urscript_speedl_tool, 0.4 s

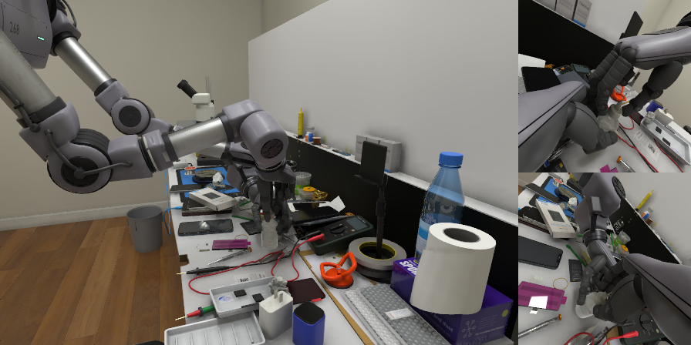R 24 289 664, 0 100 0, 28 0 96, 29, tips 15 25 125, 22 69 126, 5 68 125, -11 41 65, -27 38 59. L 23 330 664, -12 50 -86, -99 1 14, 31, tips 17 -24 124, 22 -69 125, 5 -70 124, -12 -43 56, -28 -40 51. Base. Camera 378, 0 28 96, 100 1 0

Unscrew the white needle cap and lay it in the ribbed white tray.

speedl(in_tool([0.000, 0.000, 0.000, 0.00, 0.00, 0.00]), a=5) # right
rq_move(194) # right
set_thumb([-0.001, 0.012, 0.000]) # right
set_index([0.000, -0.010, 0.000]) # right
set_middle([0.000, -0.008, 0.000]) # right
set_ring([0.000, -0.002, 0.001]) # right
set_little([0.000, 0.000, 0.000]) # right
speedl(in_tool([0.000, 0.000, 0.000, 0.00, 0.00, 0.00]), a=5) # left
rq_move(212) # left
set_thumb([0.000, 0.000, 0.000]) # left
set_index([0.000, 0.000, 0.000]) # left
set_middle([0.000, 0.000, 0.000]) # left
set_ring([0.000, 0.000, 0.000]) # left
set_little([0.000, 0.000, 0.000]) # left
set_base([0.000, 0.000, 0.000])
